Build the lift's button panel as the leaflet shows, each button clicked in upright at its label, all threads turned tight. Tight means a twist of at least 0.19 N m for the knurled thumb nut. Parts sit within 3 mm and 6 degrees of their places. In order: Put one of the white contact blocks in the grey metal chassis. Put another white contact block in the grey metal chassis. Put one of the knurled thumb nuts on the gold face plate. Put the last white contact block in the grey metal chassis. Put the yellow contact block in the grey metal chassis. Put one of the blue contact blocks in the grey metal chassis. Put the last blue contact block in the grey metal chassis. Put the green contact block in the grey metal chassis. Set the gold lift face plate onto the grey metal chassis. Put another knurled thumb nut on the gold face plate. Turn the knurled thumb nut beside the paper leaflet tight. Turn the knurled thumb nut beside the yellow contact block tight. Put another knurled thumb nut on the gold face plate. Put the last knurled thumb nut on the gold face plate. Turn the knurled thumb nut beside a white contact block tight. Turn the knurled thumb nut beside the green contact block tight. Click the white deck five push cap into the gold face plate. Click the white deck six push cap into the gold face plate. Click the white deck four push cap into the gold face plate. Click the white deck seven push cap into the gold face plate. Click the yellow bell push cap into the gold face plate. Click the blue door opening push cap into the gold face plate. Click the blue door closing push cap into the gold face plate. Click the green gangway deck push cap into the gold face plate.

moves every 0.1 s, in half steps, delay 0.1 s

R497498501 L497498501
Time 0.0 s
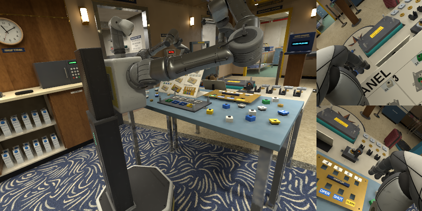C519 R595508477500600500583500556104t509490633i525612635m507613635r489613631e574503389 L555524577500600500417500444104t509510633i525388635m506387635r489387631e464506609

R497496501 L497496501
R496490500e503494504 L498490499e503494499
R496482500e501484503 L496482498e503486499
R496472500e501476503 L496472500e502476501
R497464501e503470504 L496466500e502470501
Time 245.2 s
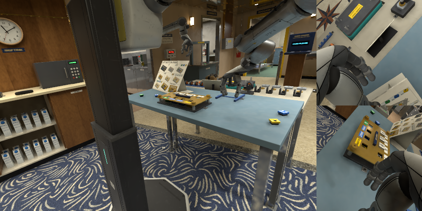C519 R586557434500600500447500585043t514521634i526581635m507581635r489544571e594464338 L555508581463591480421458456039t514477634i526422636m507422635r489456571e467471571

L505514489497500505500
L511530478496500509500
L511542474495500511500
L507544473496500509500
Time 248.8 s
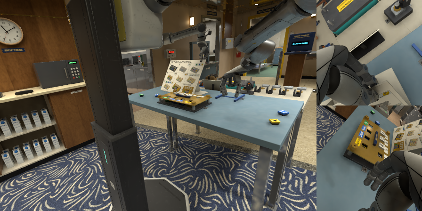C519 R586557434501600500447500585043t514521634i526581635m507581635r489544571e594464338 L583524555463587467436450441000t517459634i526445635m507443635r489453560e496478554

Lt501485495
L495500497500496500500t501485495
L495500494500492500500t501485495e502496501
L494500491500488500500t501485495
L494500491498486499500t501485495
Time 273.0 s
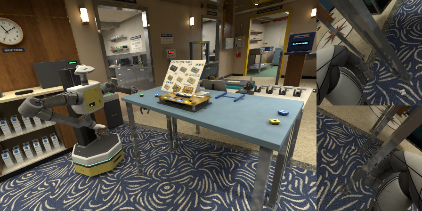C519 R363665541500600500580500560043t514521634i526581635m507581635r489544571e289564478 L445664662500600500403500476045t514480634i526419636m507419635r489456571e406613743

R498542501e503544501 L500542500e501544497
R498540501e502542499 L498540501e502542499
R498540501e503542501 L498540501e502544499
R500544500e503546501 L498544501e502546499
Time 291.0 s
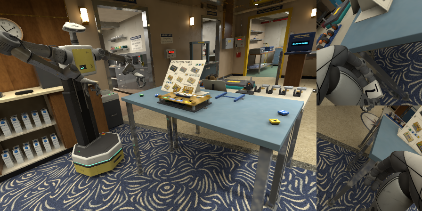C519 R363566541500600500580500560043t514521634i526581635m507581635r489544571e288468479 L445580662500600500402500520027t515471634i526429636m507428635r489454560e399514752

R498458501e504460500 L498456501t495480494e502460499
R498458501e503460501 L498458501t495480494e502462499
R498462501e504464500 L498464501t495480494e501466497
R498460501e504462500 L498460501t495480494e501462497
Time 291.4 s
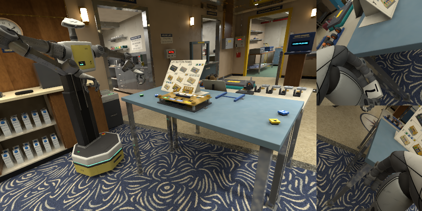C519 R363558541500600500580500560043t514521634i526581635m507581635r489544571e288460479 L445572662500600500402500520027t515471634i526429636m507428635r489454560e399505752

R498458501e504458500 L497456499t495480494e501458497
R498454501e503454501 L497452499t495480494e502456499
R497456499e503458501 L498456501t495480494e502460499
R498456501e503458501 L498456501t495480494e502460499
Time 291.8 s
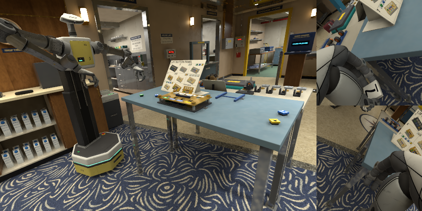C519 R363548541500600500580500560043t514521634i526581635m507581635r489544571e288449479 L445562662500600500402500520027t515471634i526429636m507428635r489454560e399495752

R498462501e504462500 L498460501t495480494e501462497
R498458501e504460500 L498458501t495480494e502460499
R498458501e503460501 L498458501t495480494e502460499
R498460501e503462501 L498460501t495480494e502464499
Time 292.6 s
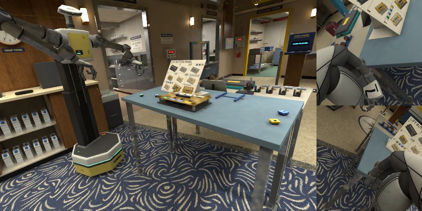C519 R363534541500600500580500560043t514521634i526581635m507581635r489544571e288436479 L445548662500600500402500520027t515471634i526429636m507428635r489454560e399481752

R496470500e506470499 L498468501t495480494e500468496
R497476502e506476499 L497476499t495480494e501476497
R498484501e506486499 L497484499t495480494e501484497
R498492501 Lt495480494
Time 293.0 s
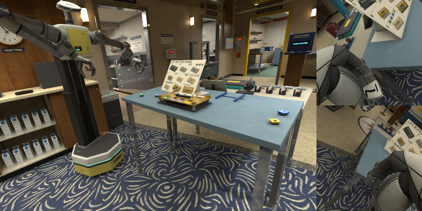C519 R363528541500600500580500560043t514521634i526581635m507581635r489544571e288429478 L445542662500600500402500520027t515471634i526429636m507428635r489454560e399474752

Lt495480494
L498498501t495480494
Lt495480494
Lt495480494
Lt495480494
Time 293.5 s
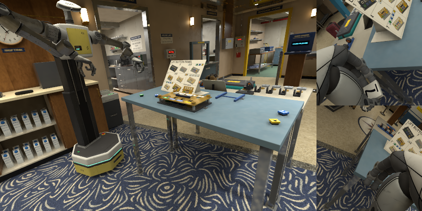C519 R363528541500600500580500560043t514521634i526581635m507581635r489544571e288429478 L445542662500600500402500520027t515471634i526429636m507428635r489454560e399473752

Lt494480494 B501498502
Lt494480494 B502492506
Lt494480494 B504484512
Lt494480494 B506476518
Lt494480494 B509470524
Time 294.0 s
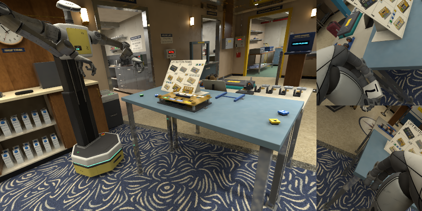C519 R365527540500600499579500561043t514521634i526581635m507581635r489544571e290429475 L445542662500600500402500518027t515471634i526429636m507428635r489454560e397473751

Lt494480494 B511463530
Lt494480494 B513456535
Lt494480494 B514450540
Lt494480494 B516445544
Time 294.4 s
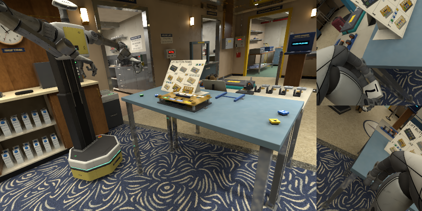C519 R370527530500600500574500567043t514521634i526581635m507581635r489544571e302429460 L440542658500600500401500510027t515471634i526429636m507428635r489454560e385473743

Lt494480494 B518441547
Lt494480494 B520436551
Lt494480494 B521433554
Lt494480494 B522430556
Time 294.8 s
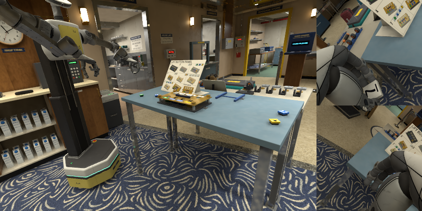C519 R381527516500600500564500576043t514521634i526581635m507581635r489544571e323429438 L434542652500600500400500497027t515471634i526429636m507428635r489454560e368473729

Lt494480494 B523428557
Lt494480494 B523428558
Lt494480494 B523427559
Lt494480494 B522428558
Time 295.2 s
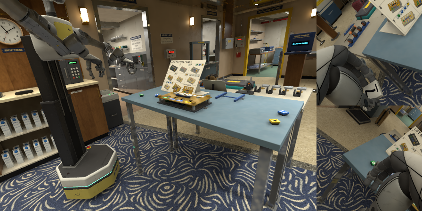C519 R398528501500600500551500586043t514521634i526581635m507581635r489544571e353429414 L427542644500600500402500480027t515471634i526429636m507428635r489454560e350473709

Lt494480494 B522429556
Lt494480494 B522431555
Lt494480494 B521434553
Lt494480494 B519438550
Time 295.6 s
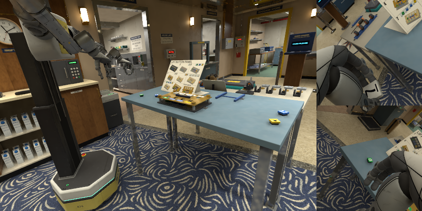C519 R416527489500600500536500593043t514521634i526581635m507581635r489544571e386429396 L422542634500600500406500465027t515471634i526429636m507428635r489454560e335473687

Lt494480494 B517443546
Lt494480494 B516448542
Lt494480494 B514453538
Lt494480494 B512459533
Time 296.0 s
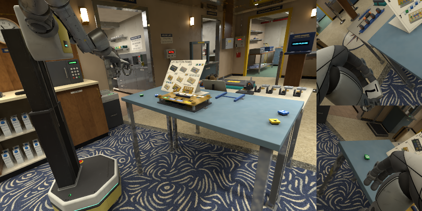C519 R433528481500600500524500597043t514521634i526581635m507581635r489544571e415429385 L419542626500600501412500453027t515471634i526429636m507428635r489454560e325473666

Lt494480494 B509466527
Lt493480494 B508473521
Lt493480494 B506480516
Lt493480494 B503488510
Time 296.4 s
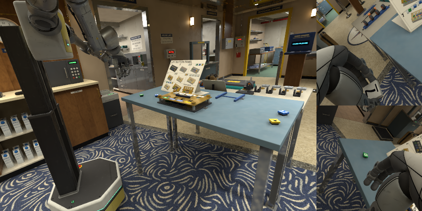C519 R443528477500600500516500599043t514521634i526581635m507581635r489544571e433429380 L418542621500600501416500445027t515471634i526429636m507428635r489454560e321473653

Lt493480494 B501494504
Lt493480494 B502495502
Lt493480494 B505491503
Lt493480494 B509484506
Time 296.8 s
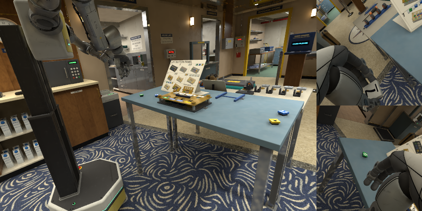C519 R445527477500600500514500599043t514521634i526581635m507581635r489544571e438429379 L417542620500600500417500444027t515471634i526429636m507428635r489454560e320473650

Lt493480494 B512477509
Lt493480494 B516470512
Lt493480494 B519464514
Lt493480494 B523459515
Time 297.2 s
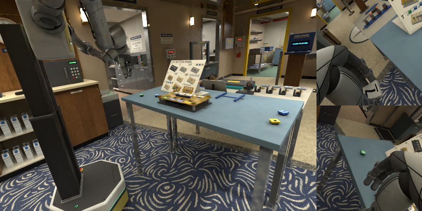C519 R453527474500600500511500599043t514521634i526581635m507581635r489544571e448429375 L422542616500600500419500442027t515471634i526429636m507428635r489454560e325473644

Lt493480494 B525454517
Lt493480494 B528450520
Lt493480494 B530445522
Lt493480494 B532441523
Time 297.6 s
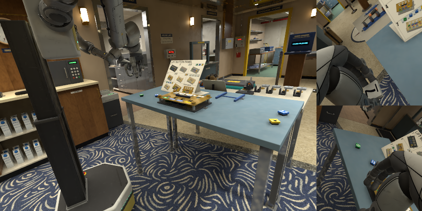C519 R473527466500600500506500600043t514521634i526581635m507581635r489544571e478429366 L433542606500600500422500437027t515471634i526429636m507428635r489454560e336473626

Lt493480494 B534438523
Lt493480494m500509497 B535437524
Lt493480494 B537434525
Lt493480494 B537433526
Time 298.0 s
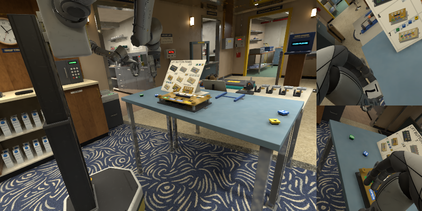C519 R495527458500600500500500600043t514521634i526581635m507581635r489544571e501429360 L447542596500600500426500433027t515471634i526429636m507428635r489454560e347473612

Lt493480494 B537433526
Lt493480494 B537434526
Lt493480494i499511497 B536435526
Lt493480494 B535436525
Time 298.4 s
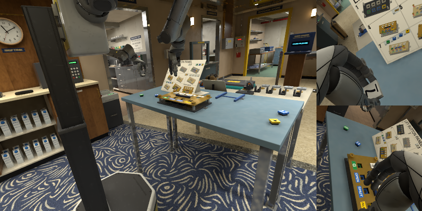C519 R522528451500600500492500600043t514521634i526581635m507581635r489544571e535429354 L464542585500600500431500428027t515471634i526429636m507428635r489454560e363473594

Lt493480494 B534439524
Lt493480494 B533441522
Lt493480494 B530445521
Lt493480494 B527449519
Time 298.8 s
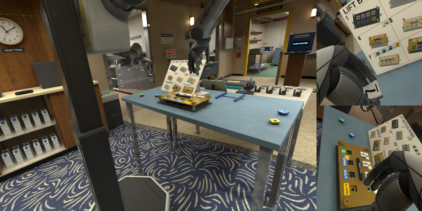C519 R548528446500600500485500599043t514521634i526581635m507581635r489544571e567429350 L480542576500600500436500423027t515471634i527429636m507428635r489454560e379473578

Lt493480494 B525454518
Lt493480494 B522460516
Lt493480494 B519465514
Lt493480494 B516471511
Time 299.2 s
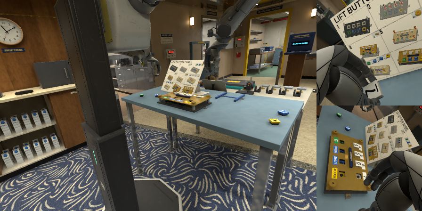C519 R567528443500600500480500598043t514521634i526581635m507581635r489544571e592429349 L493542569500600500440500420027t515471634i527429636m507428635r489454560e391473566

Lt493480494 B513477509
Lt493480494 B509484506
Lt493480494 B505490504
Lt493480494
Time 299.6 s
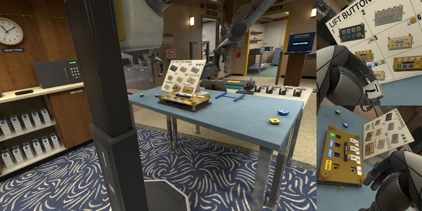C519 R578528443500600500478500597043t514521634i526581635m507581635r489544571e604429349 L500542567500600500443500418027t515471634i527429636m507428635r489454560e398473561

Lt493480494
Lt493480494
Lt493480494
Lt493480494
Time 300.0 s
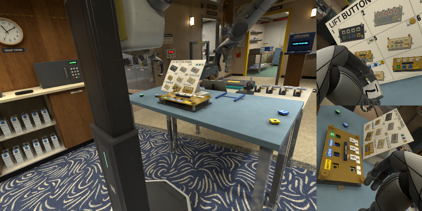C519 R578527443500600500477500597043t514521634i526581635m507581635r489544571e605429349 L500542566500600500443500418027t515471634i527429636m507428635r489454560e399473560

Lt493480494
Lt493480494
Lt493480494
Lt493480494
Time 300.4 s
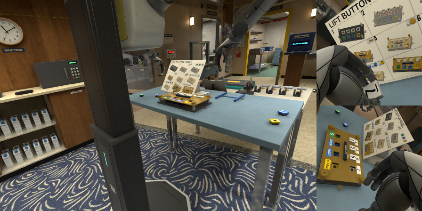C519 R578528443500600500477500597043t514521634i526581635m507581635r489544571e605429349 L501542567500600500443500418027t515471634i527429636m507428635r489454560e399473560

Lt493480494
R500500500 L500498497t493480494
R516508502500514500500m500501500 L513502482500512500500t493480494
R539518504500532500500 L530508460500526500500t493480494
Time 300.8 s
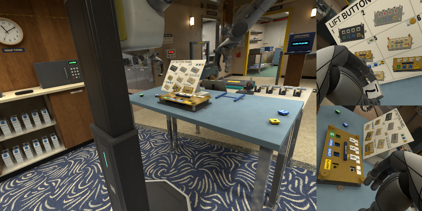C519 R578527443500600500477500597043t514521634i526581635m507581635r489544571e605429349 L500542566500600500443500418027t515471634i527429636m507428635r489454560e399473560

R565532503500554500500 L550514432500542500500t493480494
R583544499500572500500 L563518412500556500500t493480494
R590552489501584498500 L574522400500564500500t493480494e557534510
R588552478501590498500 L576524397498566499500t494480494e568530513
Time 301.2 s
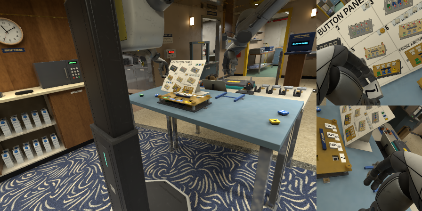C519 R590534444499600499512501599044t514521634i526581635m507582635r489544571e605437346 L509545554499600501423500437027t515471634i527429636m507428635r489454560e405479561

R580554462501592498500 L576524397498566499500t494480494e578528513
R572554449501592498500 L575522399498566499500t494480494e583524512
R564554430501590496500 L575522396498568499500t494480494e593518512
R553552415500590497500e496536495 L575522396498568499500t494480494e604512510
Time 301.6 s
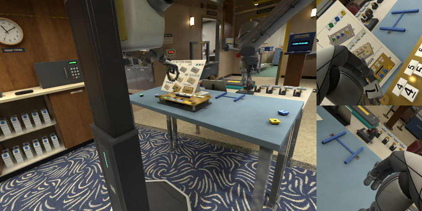C519 R607545437498600500569501573044t514521634i526581635m507582635r489544571e605447345 L525550534500600501402500478027t515471634i527429636m507428635r489454560e420485563

R545556402500590497500e496534495 L576522397498566499500t494480494e616504508
R541558398498588499500e495534496 L576522397497566500500t494480494
R535562402498580499500e496538502 L574526400497566500500t494480494
R531566411498574499500 L574528400498566499500t494480494
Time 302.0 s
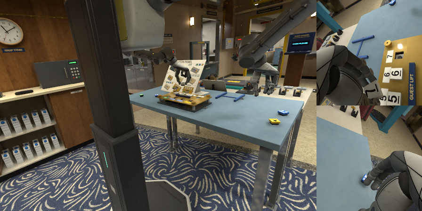C519 R617557419499600501598501518044t514521634i526581635m507582635r489544571e603454342 L541555513500600501403499525027t515471634i527429636m507428635r489454560e443486565

R523564432497554498500 L570536405498564499500t494480494
R513554460497534498500 L565544412498558499500t494480494
R503534482498516499500 L546550437498540499500t494480494
L524550468500522500500t494480494
